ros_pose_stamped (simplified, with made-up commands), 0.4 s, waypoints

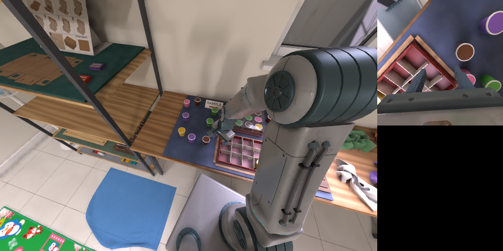R 378 205 105, 0 0 -100, 41 91 0, 62. Base. Camera -12 186 724, 52 29 -81, 48 -88 0
pose: {position: {x: 0.3776, y: 0.2052, z: 0.1047}, orientation: {x: 0.207, y: 0.978, z: -0.001, w: 0.001}}
gripper: {position: 0.0620}
base: {forward: 0.0000, left: 0.0000, turn_left: 0.000}

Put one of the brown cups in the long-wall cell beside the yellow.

pose: {position: {x: 0.3775, y: 0.2746, z: 0.0936}, orientation: {x: 0.189, y: 0.982, z: 0.002, w: 0.001}}
